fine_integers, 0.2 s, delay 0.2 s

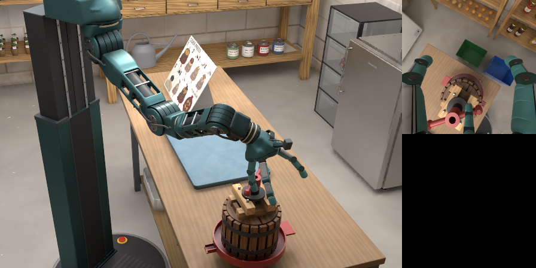R 763 -136 341, 48 -5 -88, -60 -75 -28, 148, tips 0 -84 152, 72 42 153, -70 41 154. Base. Camera 1106 -1163 1143, -42 75 -52, 86 50 2
76254,-13559,34081,-27332,10538,-7237,14780,0,-8433,15218,7229,4174,15250,-7031,4059,15388,0,0,0

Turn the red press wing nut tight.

70273,-9850,33949,-27376,10523,-7198,14780,0,-8469,15240,7207,4168,15284,-7241,4157,15274,-3,-1,4
